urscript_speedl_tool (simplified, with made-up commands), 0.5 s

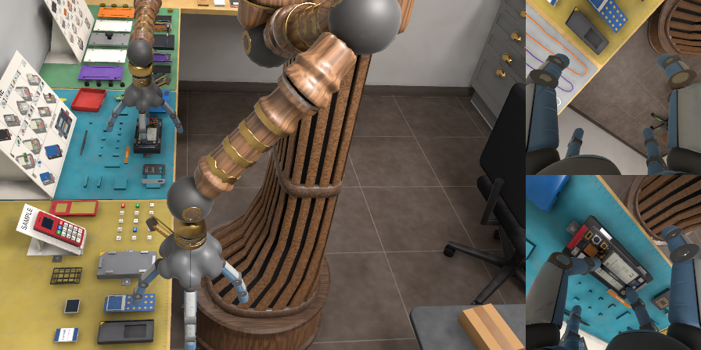R -308 1064 1466, 0 100 0, 10 0 -99, 73, tips 0 -45 178, 116 0 177, 0 48 179, -117 0 177. L -72 917 677, 0 100 0, -9 0 100, 195, tips 0 110 179, 110 0 179, 0 -110 179, -110 0 179. Base. Camera 1937, 6 64 76, 100 -9 0

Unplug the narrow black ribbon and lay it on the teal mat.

right: speedl(in_tool([0.000, -0.001, -0.043, 0.00, 0.02, -0.02]), a=5)
right: rq_move(179)
right: set_thumb([0.000, 0.000, 0.000])
right: set_index([0.000, 0.000, 0.000])
right: set_middle([0.000, 0.000, 0.000])
right: set_ring([0.004, 0.000, 0.000])
left: speedl(in_tool([0.000, 0.000, 0.000, 0.00, 0.00, 0.00]), a=5)
left: rq_move(0)
left: set_thumb([0.000, 0.000, 0.000])
left: set_index([0.000, 0.000, 0.000])
left: set_middle([0.000, 0.000, 0.000])
left: set_ring([0.000, 0.000, 0.000])
set_base([0.000, 0.000, 0.000])
